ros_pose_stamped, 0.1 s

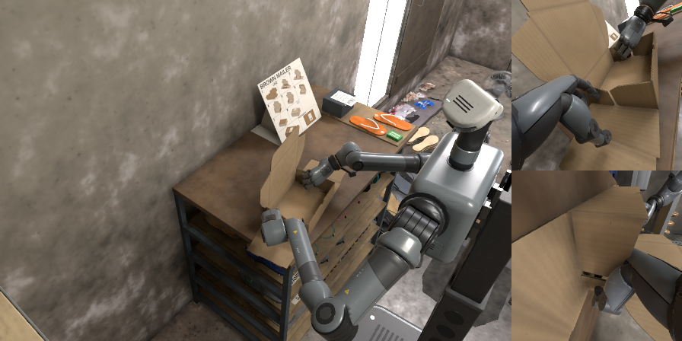R 566 -116 23, 79 5 -61, -7 100 -1, 0, tips 12 31 107, 24 45 104, 6 45 64, -14 43 55. L 499 164 44, 3 -28 -96, -72 66 -21, 45, tips 17 -4 122, 27 -86 124, 6 -44 75, -13 -40 67. Base. Camera -34 1011 1249, 44 -59 -68, -80 -59 0
right_pose: {position: {x: 0.5664, y: -0.1155, z: 0.0230}, orientation: {x: -0.032, y: 0.897, z: 0.011, w: 0.440}}
right_gripper: {position: 0.0000}
right_thumb: {thumb_x: 0.0123, thumb_y: 0.0311, thumb_z: 0.1075}
right_index: {index_x: 0.0239, index_y: 0.0453, index_z: 0.1041}
right_middle: {middle_x: 0.0056, middle_y: 0.0451, middle_z: 0.0638}
right_ring: {ring_x: -0.0136, ring_y: 0.0433, ring_z: 0.0554}
left_pose: {position: {x: 0.4988, y: 0.1644, z: 0.0442}, orientation: {x: 0.392, y: -0.909, z: 0.134, w: 0.039}}
left_gripper: {position: 0.0446}
left_thumb: {thumb_x: 0.0166, thumb_y: -0.0037, thumb_z: 0.1221}
left_index: {index_x: 0.0271, index_y: -0.0856, index_z: 0.1242}
left_middle: {middle_x: 0.0056, middle_y: -0.0440, middle_z: 0.0748}
left_ring: {ring_x: -0.0131, ring_y: -0.0404, ring_z: 0.0667}
base: {forward: 0.0000, left: 0.0000, turn_left: 0.000}

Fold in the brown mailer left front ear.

right_pose: {position: {x: 0.5669, y: -0.1168, z: 0.0066}, orientation: {x: -0.031, y: 0.897, z: 0.013, w: 0.440}}
right_thumb: {thumb_x: 0.0191, thumb_y: 0.0496, thumb_z: 0.0994}
right_index: {index_x: 0.0229, index_y: 0.0369, index_z: 0.0989}
right_middle: {middle_x: 0.0056, middle_y: 0.0453, middle_z: 0.0639}
right_ring: {ring_x: -0.0135, ring_y: 0.0430, ring_z: 0.0563}
left_pose: {position: {x: 0.4991, y: 0.1625, z: 0.0425}, orientation: {x: 0.389, y: -0.911, z: 0.132, w: 0.043}}
left_gripper: {position: 0.0468}
left_thumb: {thumb_x: 0.0168, thumb_y: -0.0044, thumb_z: 0.1221}
left_index: {index_x: 0.0272, index_y: -0.0898, index_z: 0.1236}
left_middle: {middle_x: 0.0056, middle_y: -0.0439, middle_z: 0.0748}
left_ring: {ring_x: -0.0132, ring_y: -0.0404, ring_z: 0.0668}
